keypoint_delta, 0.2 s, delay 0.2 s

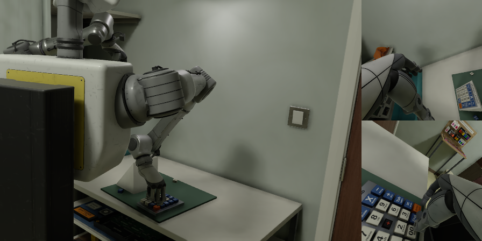R -59 572 1185, 0 100 0, 62 0 -79, 6, tips 17 35 122, 18 67 124, 7 47 76, -11 43 69. L -252 129 1418, 0 100 0, -32 0 -95, 104, tips 9 10 133, 25 -112 135, 6 -113 135, -11 -113 131. Base. Camera 621, 1 20 98, 100 -7 0

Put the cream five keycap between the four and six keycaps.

R439490522503500511516500506t499496500i500504500m500500504r500500503 L498499498 B500500500
